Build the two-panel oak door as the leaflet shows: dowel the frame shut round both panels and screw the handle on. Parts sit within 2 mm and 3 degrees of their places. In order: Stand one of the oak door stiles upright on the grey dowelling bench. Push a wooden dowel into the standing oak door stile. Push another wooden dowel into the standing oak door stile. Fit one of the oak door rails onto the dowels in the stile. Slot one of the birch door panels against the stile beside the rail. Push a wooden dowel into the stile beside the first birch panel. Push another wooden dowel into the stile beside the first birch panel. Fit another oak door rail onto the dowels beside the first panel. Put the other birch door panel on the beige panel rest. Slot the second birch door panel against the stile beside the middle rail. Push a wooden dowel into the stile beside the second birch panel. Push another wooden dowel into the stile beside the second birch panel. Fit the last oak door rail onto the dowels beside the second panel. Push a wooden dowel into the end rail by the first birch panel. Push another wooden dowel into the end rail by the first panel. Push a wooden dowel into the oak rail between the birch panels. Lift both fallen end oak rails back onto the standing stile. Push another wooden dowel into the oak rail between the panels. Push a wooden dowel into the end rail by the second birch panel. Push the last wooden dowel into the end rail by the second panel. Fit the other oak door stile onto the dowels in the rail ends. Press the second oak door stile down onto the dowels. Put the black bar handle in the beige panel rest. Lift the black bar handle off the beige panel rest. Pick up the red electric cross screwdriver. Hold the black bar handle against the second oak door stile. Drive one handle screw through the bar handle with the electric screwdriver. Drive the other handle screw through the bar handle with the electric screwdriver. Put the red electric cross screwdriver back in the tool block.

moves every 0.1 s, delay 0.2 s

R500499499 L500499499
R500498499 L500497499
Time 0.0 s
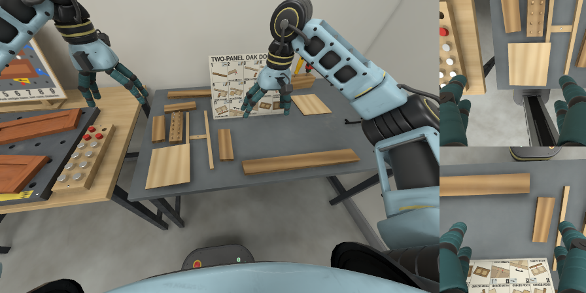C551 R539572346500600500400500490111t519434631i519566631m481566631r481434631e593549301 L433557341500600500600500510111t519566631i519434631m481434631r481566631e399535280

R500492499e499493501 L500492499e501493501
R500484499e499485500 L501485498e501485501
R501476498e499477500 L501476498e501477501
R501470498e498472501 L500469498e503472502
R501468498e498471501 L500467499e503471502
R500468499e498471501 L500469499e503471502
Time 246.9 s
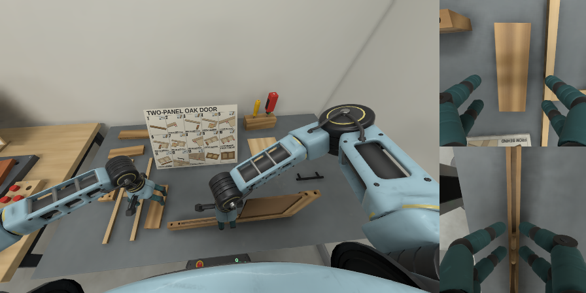C551 R508641284503600497490503599015t519484631i519515631m481516631r481484631e574558308 L435645301500600500400500499079t519548631i519452631m481452631r481548631e382577247

L500545499
L500531498
hold
hold
hold
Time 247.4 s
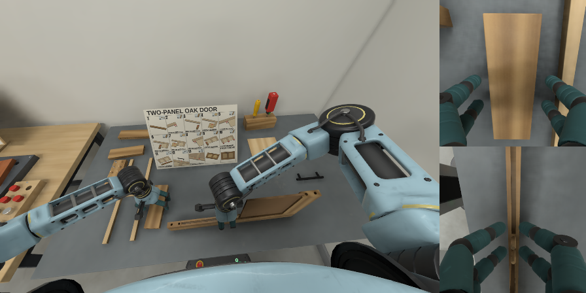C551 R508641284503600497490503599015t519484631i519515631m481516631r481484631e574558308 L435661301501600499400501499079t519548631i519452631m481452631r481548631e385583247

hold
Lt500496500i500504500m500505500r500495500
hold
Li500504500m500505500r500495500
Lt500496500i500504500m500505500r500495500
Lt500496500i500504500m500505500r500495500
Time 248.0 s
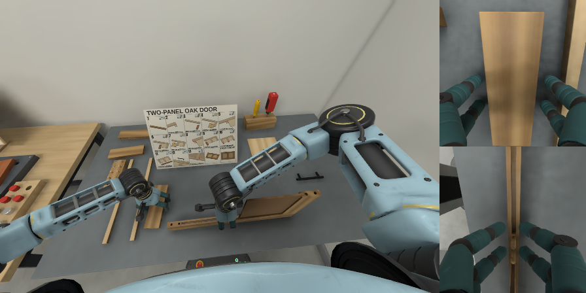C551 R508641284503600497490503599015t519484631i519515631m481516631r481484631e574558308 L435662301501600499400501499074t519545631i519455631m481455631r481545631e386583247

Lt500496500i500504500m500505500r500495500
Lt500496500i500504500m500505500r500495500
Lt500496500i500505500m500505500r500495500
Lt500496500m500505500r500495500
Lt500495500i500505500m500499500r500495500
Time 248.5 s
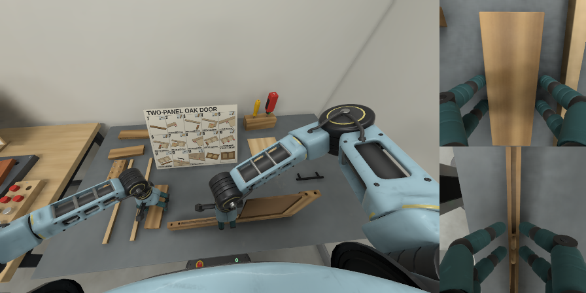C551 R508641284503600497490503599015t519484631i519515631m481516631r481484631e574558308 L435662301501600499400501499064t519540631i519460631m481461631r481538631e386583247

Lt500495500i500505500m500499500r500499500
Lt500495500i500500499r500501500
Lt500490498i500517497m500518497r500483497
Lt500479494i500535490m500536490r500466490
Lt500470490i500548481m500547481r500455481
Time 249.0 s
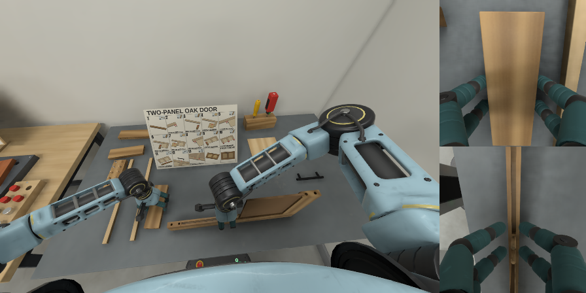C551 R508641284503600497490503599015t519484631i519515631m481516631r481484631e574558308 L435662301500600499400500499056t519534632i519462631m481462631r481536631e386583247

Lt500471490
hold
Li500545481
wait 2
R501479510500515501500t500490500i500511500m500510500r500490500 L501487500
R501459521501529501500 L501474500501500500500
R501444530501540501500m500509500 L503463501503503498500
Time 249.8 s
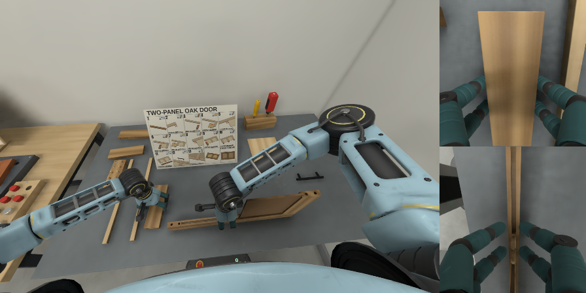C551 R508641284503600497490503599015t519484631i519516631m481516631r481484631e574558308 L435662301501600499400501499051t519532630i519465631m481465631r481533631e386583247

R501440532501544500500 L506458501505507496500
R501439532501545500500 L510457503509515492500
R500438532502545500500r500499500 L514457505512521489500
R500438532502545500500 L517459507516526486500
R500438532502545500500 L519461508518529484500
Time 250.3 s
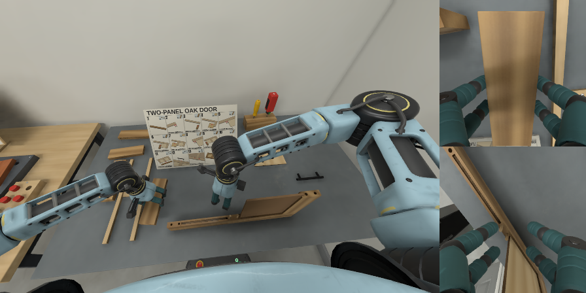C551 R508618296500600497546502589035t519474631i519526631m481526631r481475631e582549306 L437647302507600506401506510051t519532630i519465631m481465631r481533631e382577245

R501438532501545500500e502469494 L520463509520531482500
R501438533501545499500 L521464509520532482500
R501438533501545499500 L520464510521532482500
R501441530501542499500 L520464510521532482500
R501458521501530500500 L520464511521532482500
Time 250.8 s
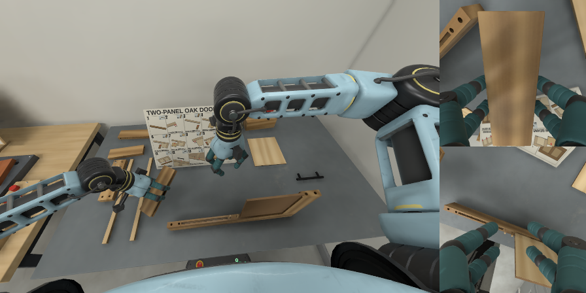C551 R508592311500600500591501542035t519474631i519526631m481526631r481474631e584537304 L446631306536591522418520554051t519532630i519465631m481465631r481533631e377566238

R501477510 L520464512520532481500
R501492503 L521464512520531481500
L521464513521531481500
L521465512521531481500
L520466511520530482500
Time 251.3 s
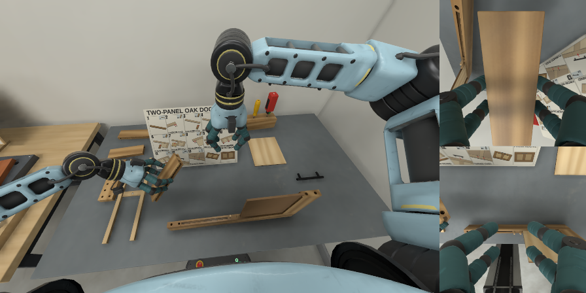C551 R508579318500600500599500510035t519474631i519526631m481526631r481474631e583530302 L455615311569570520457516589051t519532630i519465631m481465631r481533631e376562236

L515475507514522487500
hold
hold
hold
hold
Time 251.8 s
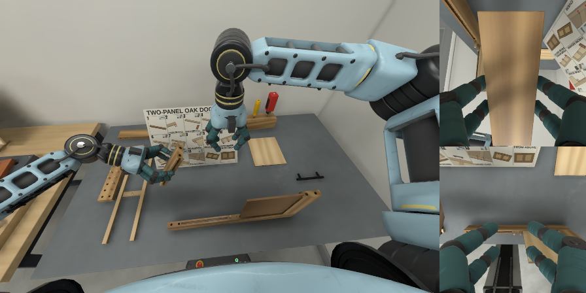C551 R508579318500600500599500510035t519474631i519526631m481526631r481474631e583530302 L461604314585551508491500600051t519532630i519465631m481465631r481533631e379570242

hold
hold
R501500499 L501500500
hold
L500500499
hold
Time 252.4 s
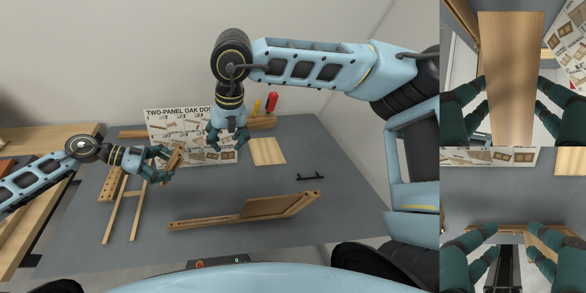C551 R508579318500600500599500510035t519474631i519526631m481526631r481474631e583530302 L461605314585551508491501600051t519532630i519465631m481465631r481533631e379570242

hold
L501499499
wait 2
B496498500
B486494500
B472488501
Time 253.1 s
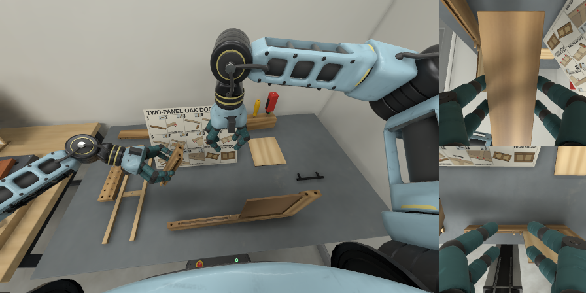C551 R508579318500600500599500510035t519474631i519526631m481526631r481474631e583530302 L461605314585551508491501600051t519532630i519465631m481465631r481533631e379570242

B459483501
B451479501
B448478501
B450479501
L499501503500500500500 B458483501
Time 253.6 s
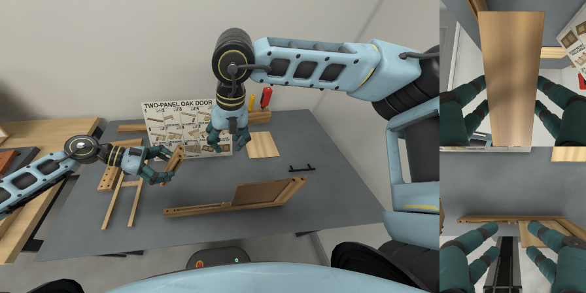C551 R508579316500600501599500510035t519474631i519526631m481526631r481474631e584530301 L462605313585551508491500600051t519532630i519465631m481465631r481533631e379569241

B471488501
B486494500
hold
hold
Lt500473492
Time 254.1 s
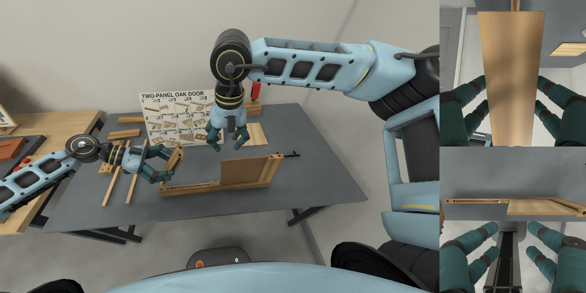C551 R507579318500600501599500510035t519474631i519526631m481526631r481474631e582530304 L461604315585552508491500600051t519532630i519465631m481465631r481533631e378570244

hold
hold
hold
hold
hold
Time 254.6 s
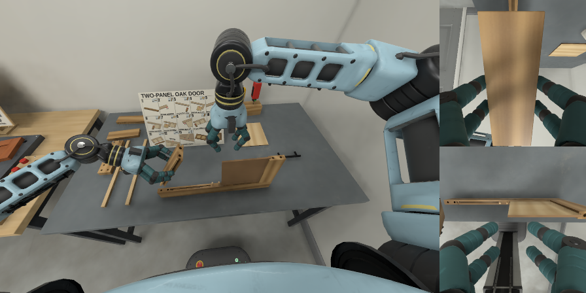C551 R508579317500600501599500511035t519474631i519526631m481526631r481474631e583530302 L461605314585552508491500600051t519532630i519465631m481465631r481533631e378570242

hold
hold
hold
R481501496 L506506499501500489500
R461504495 L511514501502500477500
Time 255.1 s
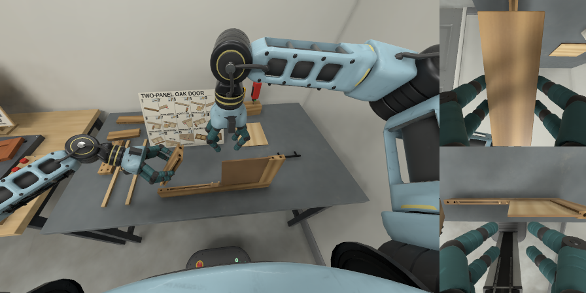C551 R508579317500600500599500510035t519474631i519526631m481526631r481474631e583530302 L461605314585551508491500600051t519532630i519465631m481465631r481533631e379570242

R444506494 L513521502503500469500
R439507494 L512524503504499467500
R439508493 L512527502503499470500
R443511492 L512528501503499475500
R449518492 L510521500502499484500
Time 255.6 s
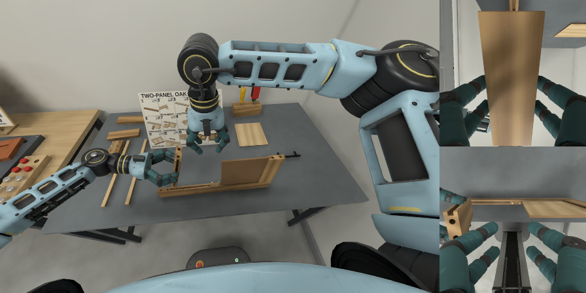C551 R490581316501600500599499510036t519474631i519526631m481526631r481474631e563530306 L466611315598519508491500600051t519532630i519465631m481465631r481533631e385584241

R457523494
R471519496 L503504499
R486511497
hold
hold
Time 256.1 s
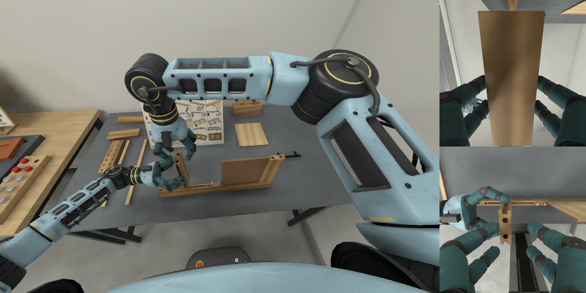C551 R471588314501600500599499510035t519474631i519526631m481526631r481474631e547533305 L468617315600500509491500600051t519532630i519465631m481465631r481533631e390592241

hold
hold
hold
hold
L501498498
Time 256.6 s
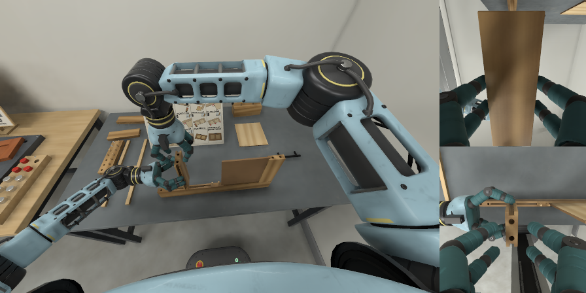C551 R470589314500600500599500510035t519474631i519526631m481526631r481474631e547533306 L468617315600501510490500600051t519532630i519465631m481465631r481533631e390592241

hold
hold
hold
R501508500
R500516501500500501500
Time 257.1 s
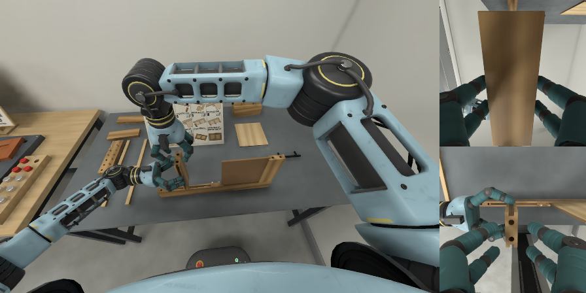C551 R470589314500600500599500510035t519474631i519526631m481526631r481474631e547533306 L468617315600501510490500600051t519532630i519465631m481465631r481533631e390592241

R500522502499500501500
R501523502
R501516501
hold
hold
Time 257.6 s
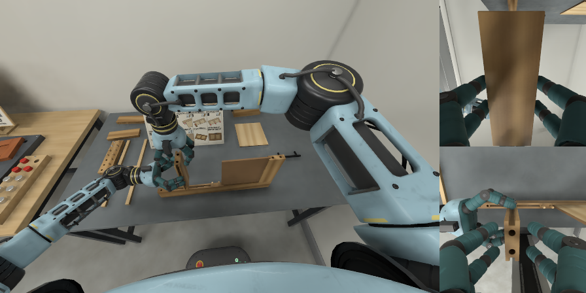C551 R470596315499600499599501510035t519474631i519526631m481526631r481474631e547536306 L468617315600501510490500600051t519532630i519465631m481465631r481533631e390592241

hold
L501499499
hold
Rt500505500i500494500m500494500r500506500
hold
Rt500505500i500494500m500494500r500506500
Rt500505500i500494500m500494500r500506500
